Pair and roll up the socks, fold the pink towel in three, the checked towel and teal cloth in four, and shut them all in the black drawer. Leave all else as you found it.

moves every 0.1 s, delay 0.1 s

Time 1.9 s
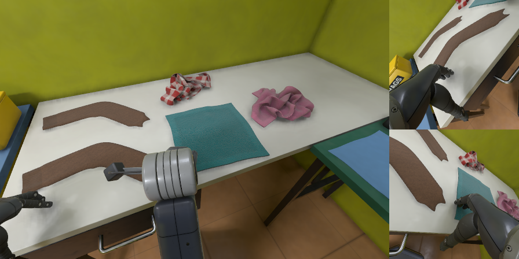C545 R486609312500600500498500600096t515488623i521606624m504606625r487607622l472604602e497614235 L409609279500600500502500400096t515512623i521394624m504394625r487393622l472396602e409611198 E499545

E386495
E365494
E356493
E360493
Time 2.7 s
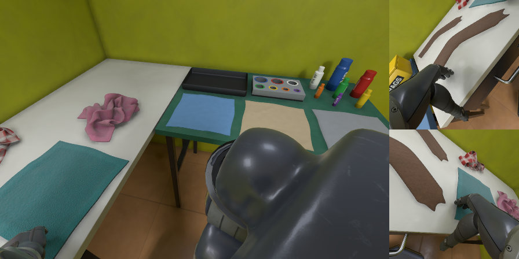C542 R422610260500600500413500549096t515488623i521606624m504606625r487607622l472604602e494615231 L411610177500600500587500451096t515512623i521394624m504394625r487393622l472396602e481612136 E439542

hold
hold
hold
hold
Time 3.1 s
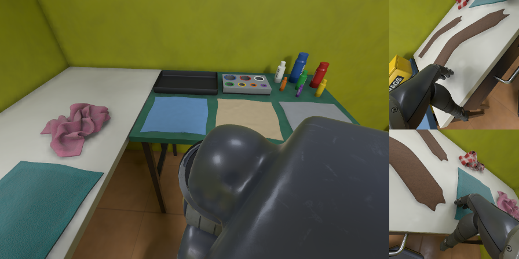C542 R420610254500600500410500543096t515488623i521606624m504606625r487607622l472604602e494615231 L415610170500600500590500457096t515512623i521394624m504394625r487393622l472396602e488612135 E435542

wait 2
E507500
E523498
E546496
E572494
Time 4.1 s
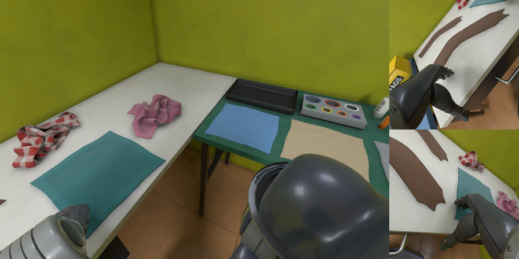C539 R446611292500600500446500584096t515488623i521606624m504606625r487607622l472604602e495616233 L396611224500600500553500415096t515512623i521394624m504394625r487393622l472396602e439613155 E467539

E667485
R501499500 E674485
E676484
E673485
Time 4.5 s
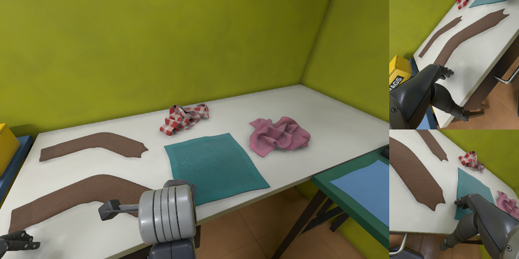C536 R495612311500600500508500600096t515488623i521606624m504606625r487607622l472604602e498617234 L414612286500600500492500400096t515512623i521394624m504394625r487393622l472396602e407614206 E504536

E666485
E653487
E636488
E615490
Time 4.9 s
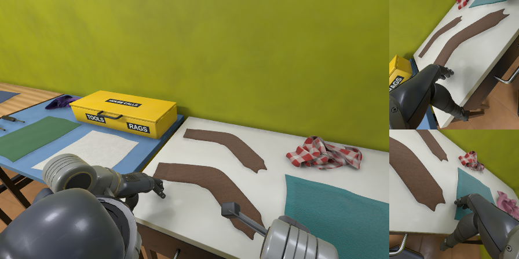C532 R550613293500600500572500570096t515488623i521606624m504606625r487607622l472604602e502618233 L473614328500600500428500430096t515512623i521394624m504394625r487393622l472396602e414616272 E546532

E591492
E564494
E537497
hold
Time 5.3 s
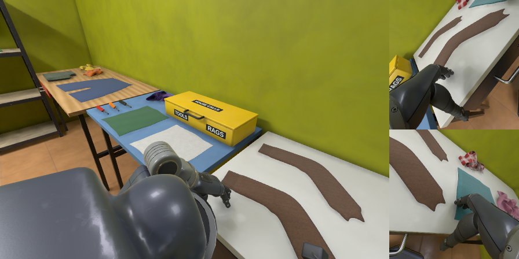C530 R571614269500600500593500537096t515488623i521606624m504606625r487607622l472604602e503619231 L512615330500600500407500463096t515512623i521394624m504394625r487393622l472396602e437616301 E568530

hold
hold
hold
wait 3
R500497499 L500497499
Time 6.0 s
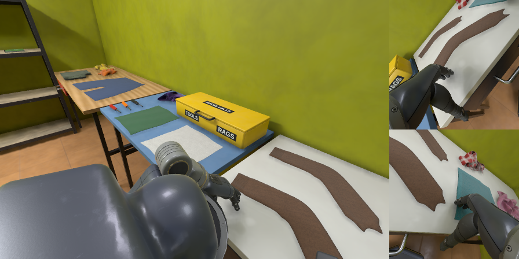C530 R572614266500600500594500534096t515488623i521606624m504606625r487607622l472604602e503619231 L516615329500600500406500466096t515512623i521394624m504394625r487393622l472396602e440617303 E570530

R500492499e500492500 L500492499e500492499
R500486499e500485498 L500486499e501486498
R499481499e500481498 L500480499e501482498
R499477499e500478501 L500476499e499478502
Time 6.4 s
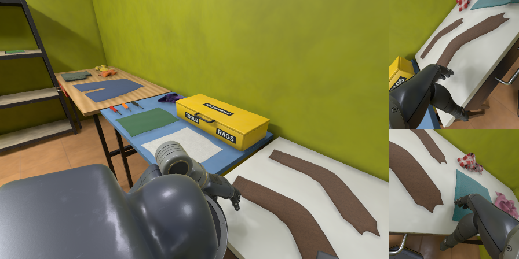C530 R572614266500600500594500534096t515488623i521606624m504606625r487607622l472604602e503619231 L516614329500600500406500466096t515512623i521394624m504394625r487393622l472396602e440616303 E570530

R500472499e500475505 L500472499e497473506
R500475499e500476503 L499475499e498476504
R500479499e500479500 L499479499e500480500
R500480499e500480499 L500479499e500480499
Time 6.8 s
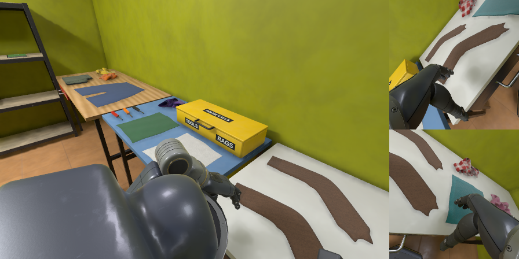C530 R572612266500600500594500534096t515488623i521606624m504606625r487607622l472604602e503618233 L516613329500600500406500466096t515512623i521394624m504394625r487393622l472396602e439615305 E570530

R500479499e500479499 L500478499e500479499
R500479499e500479499 L500479499e500480499
R499479499e500479500 L500479499e500480499
R499478499e500479500 L500478499e500479500
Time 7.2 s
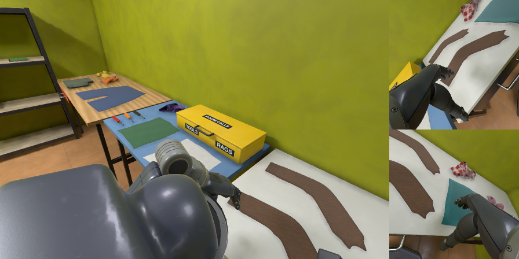C530 R572612266500600500594500534096t515488623i521606624m504606625r487607622l472604602e503618232 L516613329500600500406500466096t515512623i521394624m504394625r487393622l472396602e439615305 E570530

R500478499e500479500 L500478499e500479500
R500479498e500480499 L500479499e500480499
R500479499e500479500 L500479499e500480499
R500479499e499479500 L499478499e500480499
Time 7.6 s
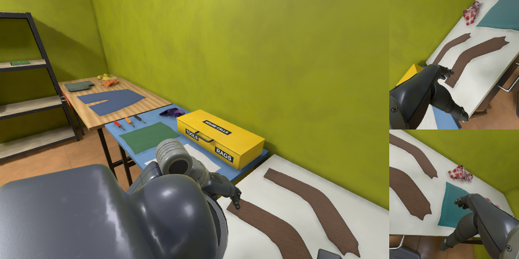C530 R572612266500600500594500534096t515488623i521606624m504606625r487607622l472604602e503618232 L516613329500600500406500466096t515512623i521394624m504394625r487393622l472396602e439615305 E570530

R500479499e500479500 L499478499e500479500
R499480499e500480499 L500479499e500480499
R499480499e500480499 L500480498e501481498
R500483499e499482497 L500483498e502484495
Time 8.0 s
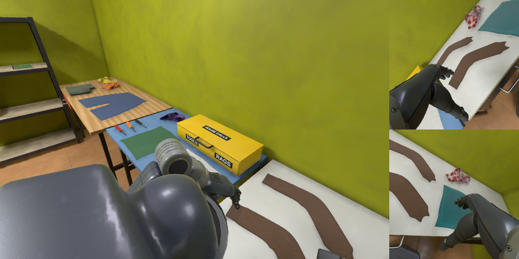C530 R572613267500600500594500534096t515488623i521606624m504606625r487607622l472604602e503618232 L516613329500600500406500466096t515512623i521394624m504394625r487393622l472396602e439615304 E570530

R500488498e499486496 L500488499e503489493
R500494498 L500493499e502494496
R500498499 Le500498500
hold
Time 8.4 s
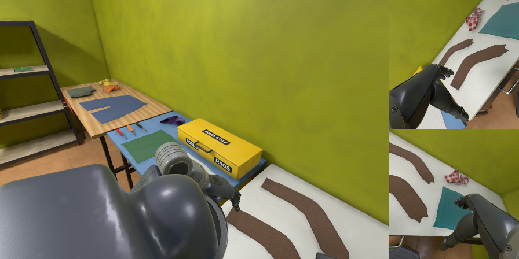C530 R572615266500600500594500534096t515488623i521606624m504606625r487607622l472604602e503620231 L516615329500600500406500466096t515512623i521394624m504394625r487393622l472396602e440617302 E570530

hold
hold
hold
B500503505
B501512518
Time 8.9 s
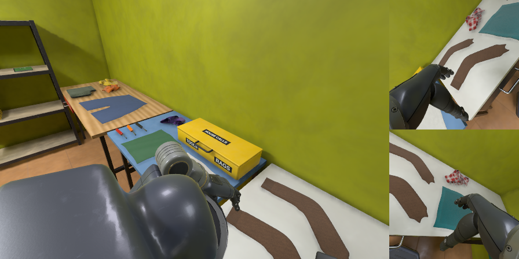C530 R572614266500600500594500534096t515488623i521606624m504606625r487607622l472604602e503619231 L516615329500600500406500466096t515512623i521394624m504394625r487393622l472396602e440617303 E570530

L499500500 B502523535
B503533550
B503539560
B503543565
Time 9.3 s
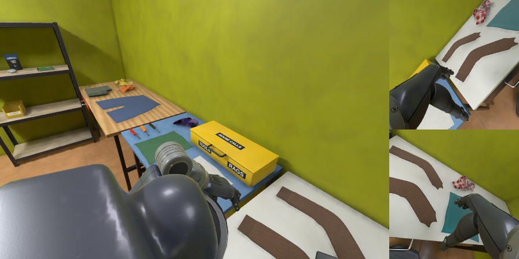C530 R572614267500600500594500534096t515488623i521606624m504606625r487607622l472604602e502619235 L516615330500600500406500466096t515512623i521394624m504394625r487393622l472396602e437617304 E570530

B503542564
B502538559
B502531548
B502522534
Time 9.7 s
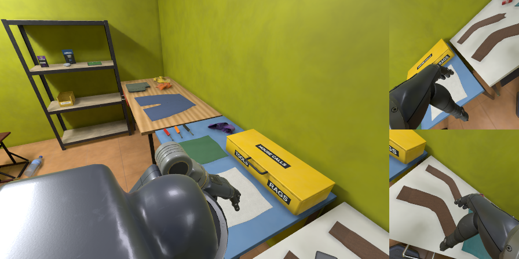C530 R572614266500600499594500534096t515488623i521606624m504606625r487607622l472604602e503619230 L516615329500600499406500466096t515512623i521394624m504394625r487393622l472396602e440617301 E570530

B501510517
hold
hold
hold
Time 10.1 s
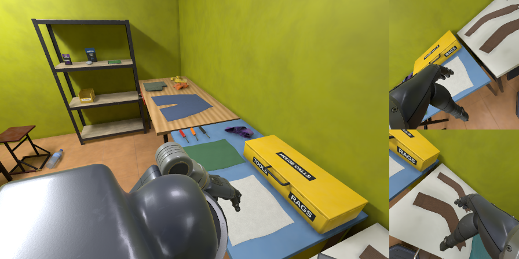C530 R572614266500600500594500534096t515488623i521606624m504606625r487607622l472604602e503619230 L516615329500600500406500466096t515512623i521394624m504394625r487393622l472396602e440617302 E570530

hold
hold
hold
R500499498
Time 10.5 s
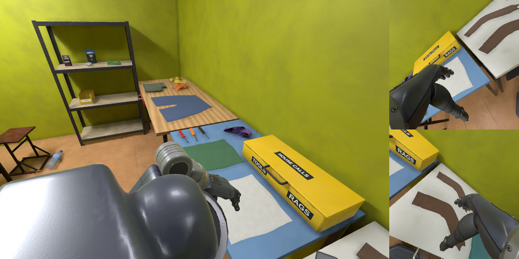C530 R572614267500600500594500534096t515488623i521606624m504606625r487607622l472604602e503619231 L516615329500600500406500466096t515512623i521394624m504394625r487393622l472396602e440617302 E570530

hold
hold
hold
E490504
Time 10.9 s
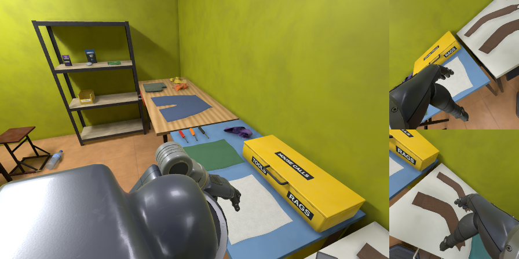C530 R572614266500600500594500534096t515488623i521606624m504606625r487607622l472604602e503619231 L516615329500600500406500466096t515512623i521394624m504394625r487393622l472396602e440617303 E570530

E467513
E436525
E403538
E376549
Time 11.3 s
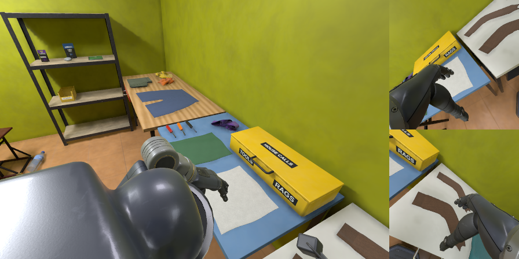C534 R565613278500600500587500549096t515488623i521606624m504606625r487607622l472604602e503618232 L499613331500600500413500451096t515512623i521394624m504394625r487393622l472396602e428615292 E560534

E358557
E351560
E357558
E373551
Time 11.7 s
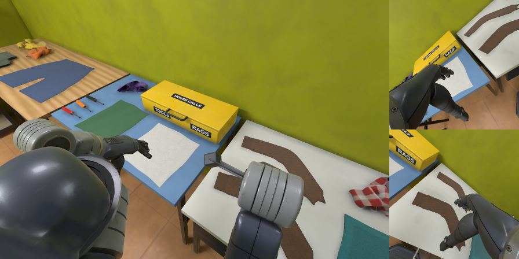C548 R525608309500600500544500590096t515488623i521606624m504606625r487607622l472604602e500613236 L441608315500600500456500410096t515512623i521394624m504394625r487393622l472396602e405610243 E526548

E400540
E434526
hold
hold
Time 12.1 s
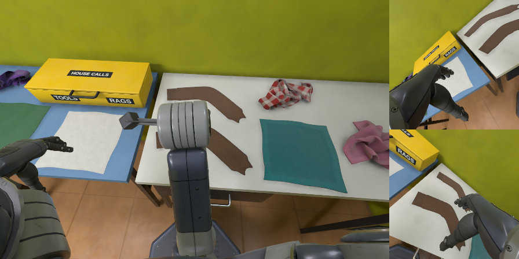C557 R492605315500600500505500600096t515488623i521606624m504606625r487607622l472604602e498610238 L413605288500600500495500400096t515512623i521394624m504394625r487393622l472396602e408607207 E503557

hold
hold
hold
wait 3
R500498501
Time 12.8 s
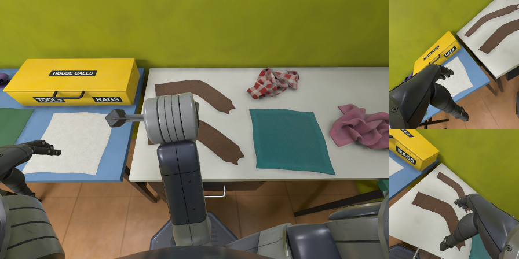C558 R488604315500600500500500600096t515488623i521606624m504606625r487607622l472604602e498610238 L410605284500600500499500400096t515512623i521394624m504394625r487393622l472396602e409607203 E500558

R498496504502499501500
R497494508503498502500e500501508
R496492510503497502500e500502513
R494489513504496503500e500501516
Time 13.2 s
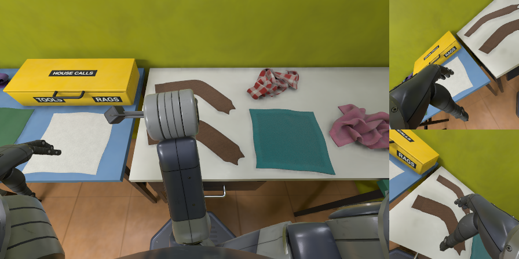C558 R487603318499600503498497600096t515488623i521606624m504606625r487607622l472604602e497610240 L410605284500600500499500400096t515512623i521394624m504394625r487393622l472396602e409607203 E500558

R493487516506495503500e501501518
R493485519507495503500e501501520
R492483521507495503500e501500524
R492480522508494503500e503500527
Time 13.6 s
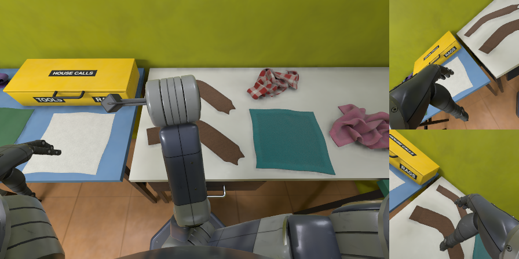C558 R483597326494599511491489599096t515488623i521606624m504606625r487607622l472604602e497610247 L410605284500600500499500400096t515512623i521394624m504394625r487393622l472396602e409607203 E500558

R493479524509493503500e505501529
R494479525509492502500e507501530
R494479525510492501500e510500532
R495479525510491500500e514501533
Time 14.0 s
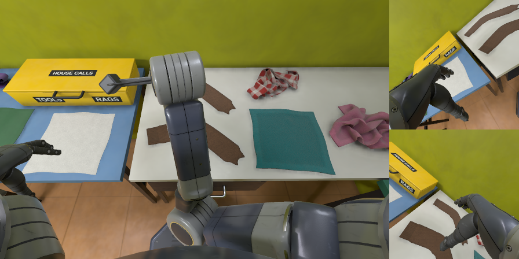C558 R479587337490597523481476595096t515488623i521606624m504606625r487607622l472604602e499610260 L410605284500600500499500400096t515512623i521394624m504394625r487393622l472396602e409607203 E500558

R497481525510491500500e517501534
R499483525509491499500e520501535
R501486525509491497500e524501534
R503489524508491496500e527500533
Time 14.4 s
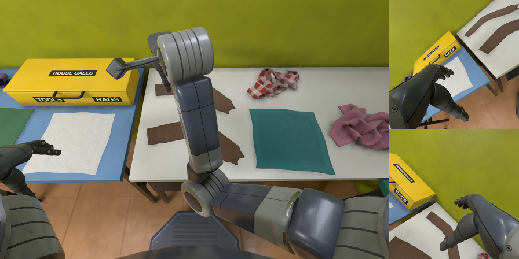C558 R478579351488593536466462586096t515488623i521606624m504606625r487607622l472604602e509610279 L410605284500600500499500400096t515512623i521394624m504394625r487393622l472396602e409607203 E500558

R505494523507491495500e531500531
R507499522505491494500e534500530
R510504522504491494500e536500527
R513510521502491494500e539500523
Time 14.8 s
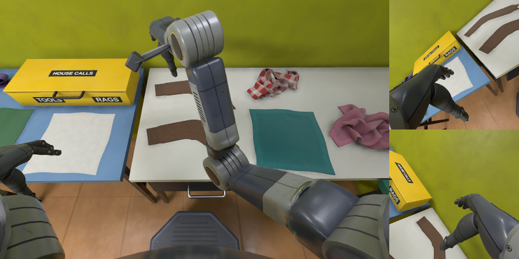C558 R480578360491591541453460578096t515488623i521606624m504606625r487607622l472604602e520609289 L410605284500600500499500400096t515512623i521394624m504394625r487393622l472396602e409607203 E500558

R516514519500492494500e541499520
R520519518499493493500e542499517
R523523517497494494500e543499513
R526527515495495494500e543498509
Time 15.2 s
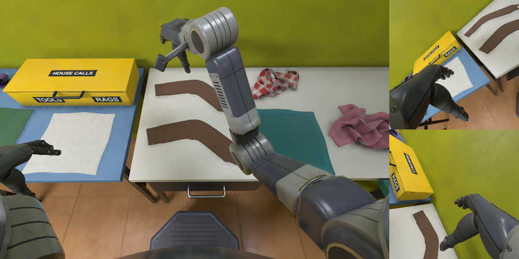C558 R488587370497592539439467572096t515488623i521606624m504606625r487607622l472604602e542609300 L410605283500600500499500400096t515512623i521394624m504394625r487393622l472396602e409607202 E500558

R530529512494496495500e543498505
R532531509493496496500e542499501
R533532507492497497500e540498499
R534532505492498498500e538498496
